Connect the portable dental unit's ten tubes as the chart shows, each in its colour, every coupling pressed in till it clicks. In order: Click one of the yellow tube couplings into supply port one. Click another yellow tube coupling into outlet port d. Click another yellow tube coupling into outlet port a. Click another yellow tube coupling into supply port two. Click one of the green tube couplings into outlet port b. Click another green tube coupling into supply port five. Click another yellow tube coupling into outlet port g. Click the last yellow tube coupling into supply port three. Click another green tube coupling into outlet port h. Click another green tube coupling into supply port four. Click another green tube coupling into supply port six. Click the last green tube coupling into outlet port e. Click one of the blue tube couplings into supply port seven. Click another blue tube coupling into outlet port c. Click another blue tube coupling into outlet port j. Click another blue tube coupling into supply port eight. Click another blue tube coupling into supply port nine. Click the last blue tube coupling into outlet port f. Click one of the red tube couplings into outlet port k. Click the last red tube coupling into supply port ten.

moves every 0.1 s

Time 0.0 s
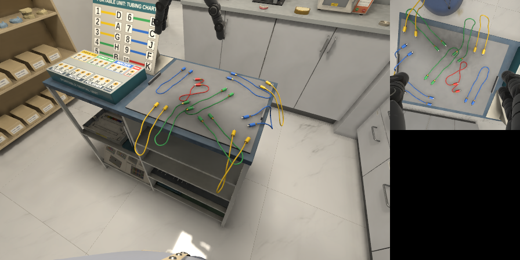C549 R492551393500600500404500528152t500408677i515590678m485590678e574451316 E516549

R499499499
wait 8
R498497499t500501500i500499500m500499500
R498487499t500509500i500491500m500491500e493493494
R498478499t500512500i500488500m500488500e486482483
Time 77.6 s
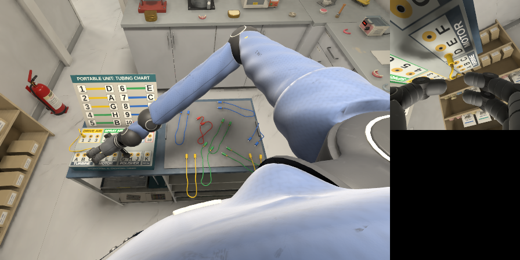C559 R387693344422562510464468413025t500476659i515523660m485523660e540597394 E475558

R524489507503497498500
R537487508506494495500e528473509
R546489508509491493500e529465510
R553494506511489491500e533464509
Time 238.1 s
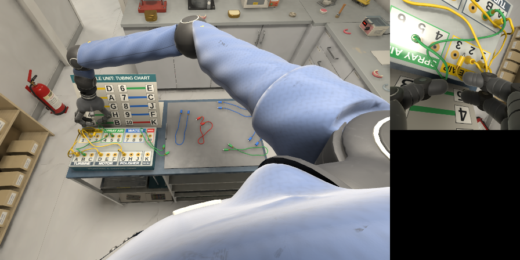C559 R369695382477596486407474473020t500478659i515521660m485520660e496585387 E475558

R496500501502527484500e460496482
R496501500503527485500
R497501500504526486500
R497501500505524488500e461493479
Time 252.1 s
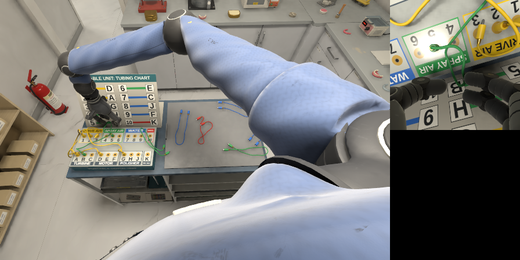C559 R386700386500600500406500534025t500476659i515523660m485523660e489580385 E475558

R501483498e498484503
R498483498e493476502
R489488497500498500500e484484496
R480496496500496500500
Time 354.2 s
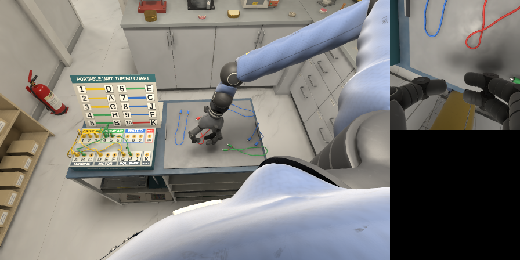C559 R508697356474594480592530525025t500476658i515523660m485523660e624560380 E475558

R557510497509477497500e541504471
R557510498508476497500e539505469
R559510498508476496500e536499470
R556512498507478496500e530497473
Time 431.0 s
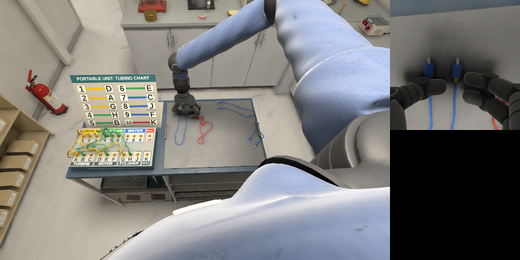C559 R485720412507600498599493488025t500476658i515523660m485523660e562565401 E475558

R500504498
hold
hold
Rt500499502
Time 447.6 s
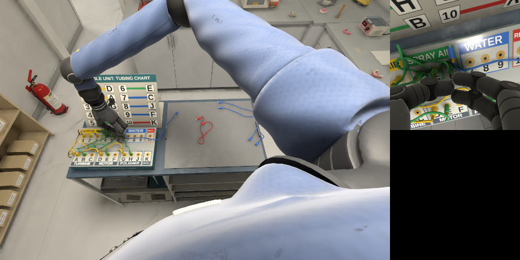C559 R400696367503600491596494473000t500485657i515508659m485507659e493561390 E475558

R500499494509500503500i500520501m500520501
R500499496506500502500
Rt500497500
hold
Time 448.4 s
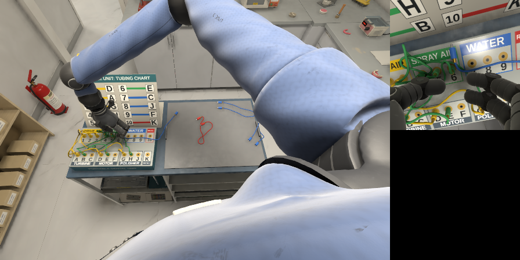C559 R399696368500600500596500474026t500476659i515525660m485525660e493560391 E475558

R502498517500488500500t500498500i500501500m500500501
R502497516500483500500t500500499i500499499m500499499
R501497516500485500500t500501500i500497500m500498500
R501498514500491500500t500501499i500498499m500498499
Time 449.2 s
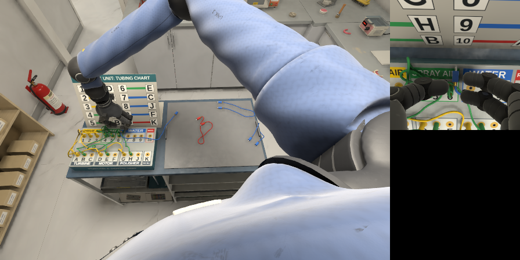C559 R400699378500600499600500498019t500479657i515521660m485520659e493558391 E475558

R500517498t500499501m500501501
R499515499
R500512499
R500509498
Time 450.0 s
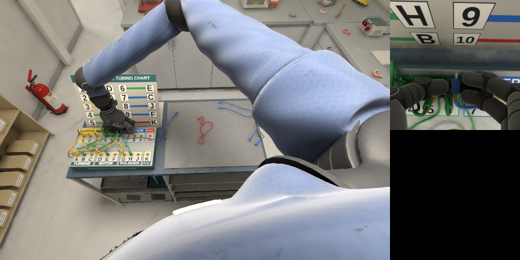C559 R400708378500600500600500498020t500479658i515521660m485520660e492564390 E475558

hold
hold
Rt500504500i500496500m500496500
Rt500505500i500495500m500495500
Ri500495500m500495500
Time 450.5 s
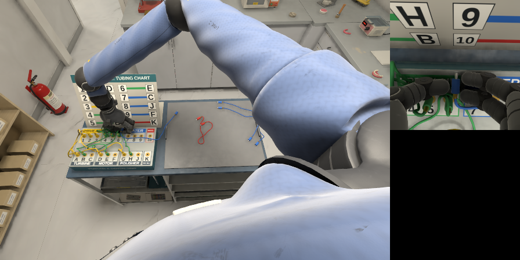C559 R400708378500600500600500498015t500481658i515518660m485518660e492564390 E475558

Rt500504500i500495500m500495500
Rt500503500i500495500m500495500
Rt500503500i500495500m500495500
Rt500498500i500495500m500500499
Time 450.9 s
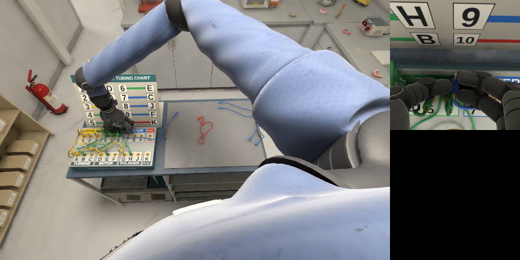C559 R400708378500600500600500498008t500484659i515513660m485514661e492564390 E475558

Rt500503498i500498499m500497498
Rt500507496i500495497m500494497
Rt500510495i500494496m500492497
hold
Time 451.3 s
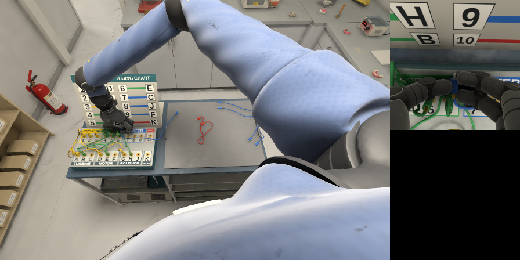C559 R400708378500600500600500498006t500484658i515512660m485512660e492564390 E475558

R500497499
R500495499i500493496
R500491498t500509495m500493496
R499488498
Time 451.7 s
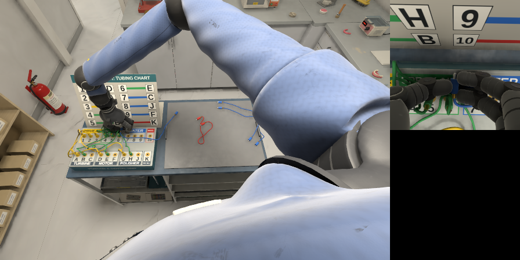C559 R400707378500600500600500498005t500485658i515512660m485512660e492563390 E475558

R499484498
R500482498
R500483498
R500485499
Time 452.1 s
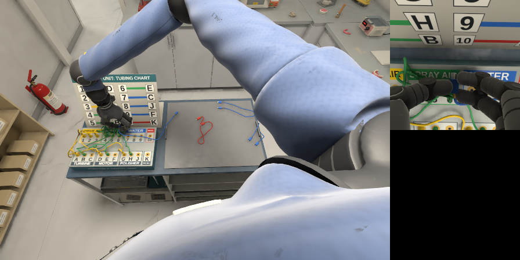C559 R400700378500600500600500498005t500485658i515512660m485512660e493559391 E475558

R500491499
hold
R499499499
hold
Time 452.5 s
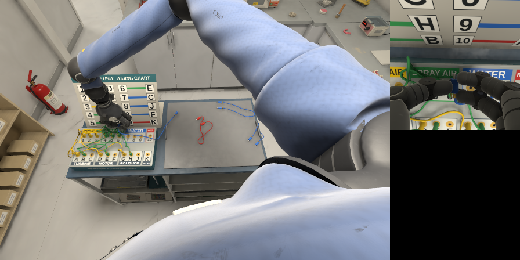C559 R400698378500600500600500498005t500485658i515512660m485512660e494558391 E475558

hold
hold
R500483498500499500500
R500465499500497500500
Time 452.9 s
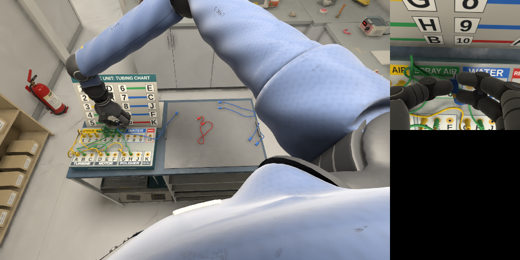C559 R400693378500600500600500499005t500485658i515512660m485512660e494556391 E475558

R500448499500495500500
R500438498500493500500e505458501
R499430499500492499500e504451499
R499426499499491499500e507450498
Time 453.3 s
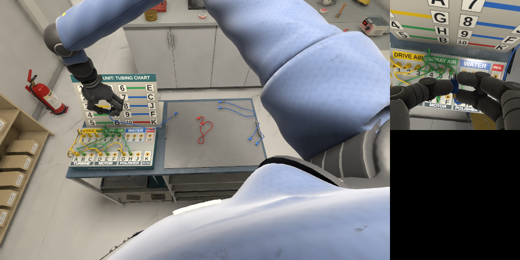C559 R400665378499600500599501510005t500485658i515512660m485512660e498537393 E475558

R498423499499491499500
R499424499499491499500
R499423499500490499500
R499423499500490499500
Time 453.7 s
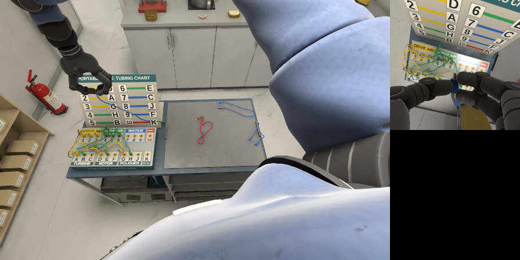C559 R400632378499600501597501525005t500485658i515512660m485512660e503514391 E475558

R499423498499491499500e507452487
R502424499499491499500e508452485
R511426499499491499500
R524431500499491499500
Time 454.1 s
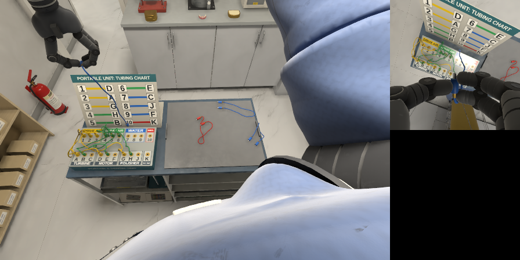C559 R404599379499600500593501538005t500485658i515512660m485512660e510493385 E475558

R544447501500491499500
R561465502500491499500
R571484503499490499500e567489505
R574496503499490499500e569497505
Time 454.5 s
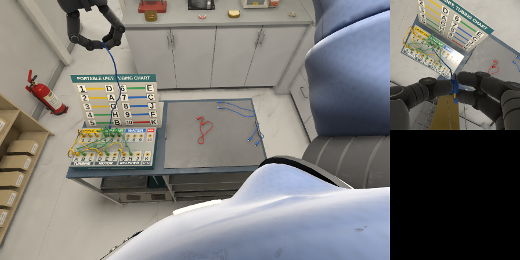C559 R431587380499600501586501551005t500485658i515512660m485512660e536482385 E475558

R574502502499491499500e570504504
R574504501499491499500e571507501
R574504501499491498500e572508497
R574504501499491498500e572510493
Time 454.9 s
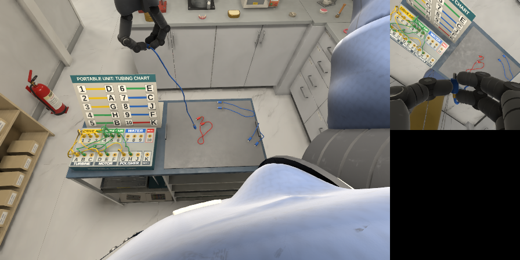C559 R464589382499600500578501563005t500485658i515512660m485512660e568484385 E475558

R575503501499491499500e574513488
R575503502500490499500e574517485
R575504502500490499500e573520481
R574506502499491499500e572523477
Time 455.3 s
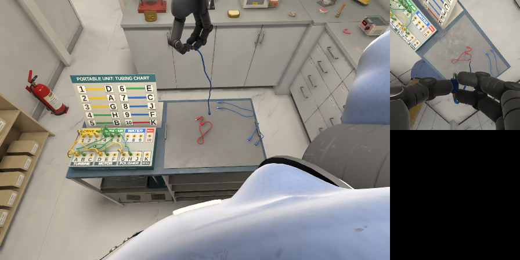C559 R497591384498600500568501574005t500485658i515512660m485512660e601491378 E475558

R573511501499491498500e569528475
R571517501500491498500e566528471
R569526501500491498500e562528468
R565533500500491499500e557531467
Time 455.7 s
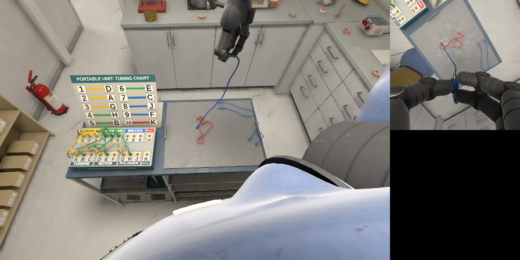C559 R528600386499600500557501582005t500485658i515512660m485512660e630502366 E475558

R560542499500491499500e551537469
R554549499500491499500e544542472
R544558499501490498500e535545479
R531565498501490498500e523542488
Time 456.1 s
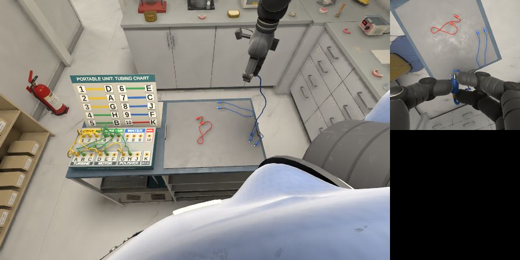C559 R549624386499600499544501590005t500485658i515512660m485512660e649520354 E475558

R510568498500491499500e503525503
R490567498501491499500e488512518
R473561498501492500500e472505531
R463555497501492500500e460503539
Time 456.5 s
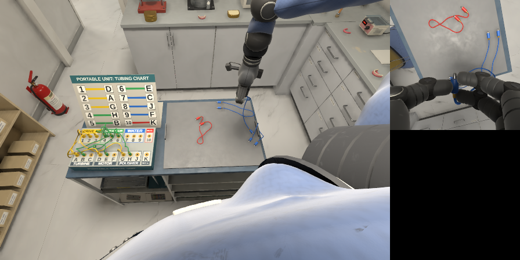C559 R543653386501600499532501595005t500485658i515512660m485512660e642525363 E475558

R458553498501491500500e451506543
R455554498501491501500e448513542
R456552498501492502500e447518538
R458548497501492502500
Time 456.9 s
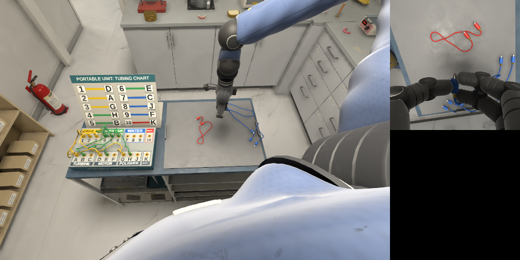C559 R524676385501600499519501598005t500485658i515512660m485512660e616528383 E475558

R460545497501492501500e446518530
R463542497501493501500e440508527
R464538498501494502500e438501523
R465536498501494502500e437502519
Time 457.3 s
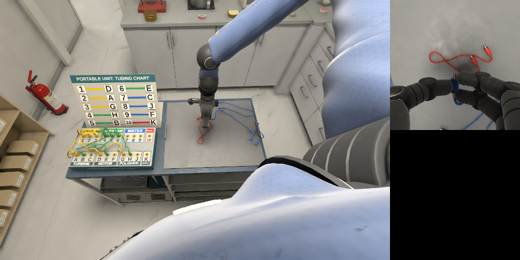C559 R508695385501600499508500600005t500485658i515512660m485512660e587532396 E475558

R464538498501494501500e432507517
R464539498500494500500e434514514
R467534498500495501500e448519509
R473529497501496501500e464521505
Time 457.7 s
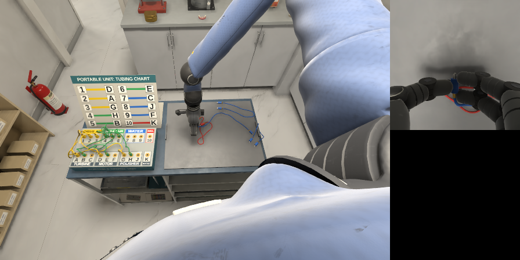C559 R494712384501600499500501600005t500485658i515512660m485512660e559537402 E475558

R485517498e481516502
R495504499
hold
hold
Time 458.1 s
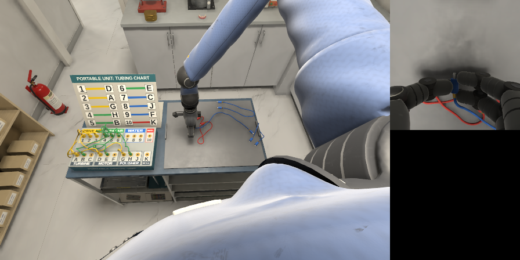C559 R491714384501600500499500600005t500485658i515512660m485512660e553540402 E475558

hold
hold
hold
hold
hold
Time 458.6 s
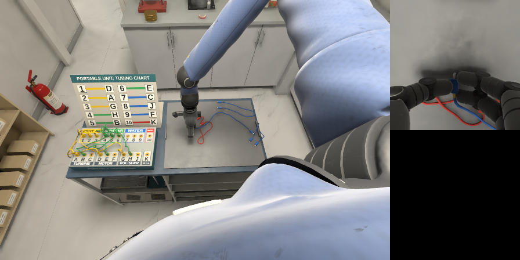C559 R491714384500600500499500600005t500485658i515512660m485512660e553540402 E475558

R500502499
R499506499
R499510499
R499511499
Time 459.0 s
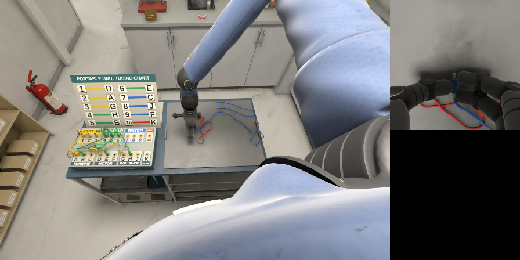C559 R491717384500600500499500600005t500485658i515512660m485512660e552542402 E475558

R499509499
R499505498
R500502498501501499500
hold
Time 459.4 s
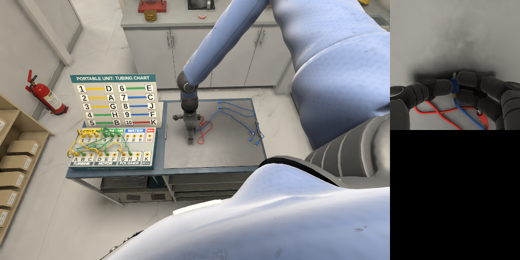C559 R491720384501600500500500600005t500485658i515512660m485512660e551545402 E475558

R499499498500500500500
hold
hold
hold
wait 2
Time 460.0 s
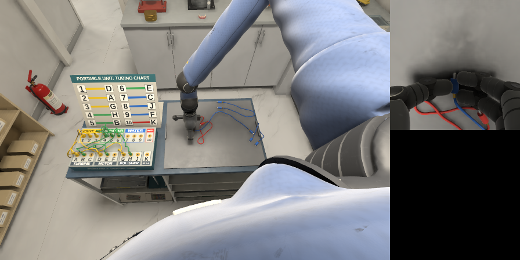C559 R491720384501600500500500600005t500485658i515512660m485512660e551545402 E475558

R500498499
hold
R500498498
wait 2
Rt500508496
Rt500503498i500498498m500498498
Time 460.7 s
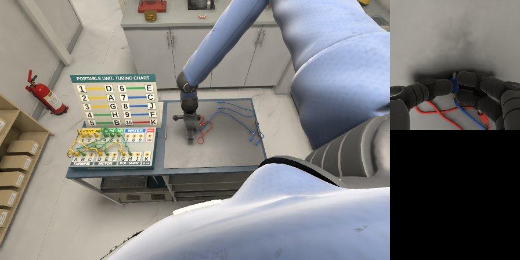C559 R491720384501600500500500600005t500485658i515512660m485512660e551545402 E475558

Rt500495499i500507499m500506499
Rt500488502i500513500m500512500
Rt500487502i500514500m500513500
Rt500491501i500509501m500509501
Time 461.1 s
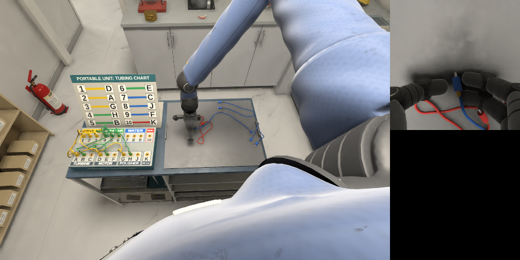C559 R491720384501600500500500600024t500476659i515522660m485522660e551545402 E475558

Rt500497499
Rt500500499
hold
hold
hold
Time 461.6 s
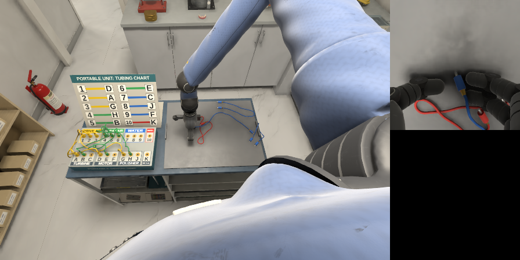C559 R491720384501600500500500600030t500473658i515525660m485526660e551545402 E475558

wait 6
R499497499
R499495499
R499493499
R500491498
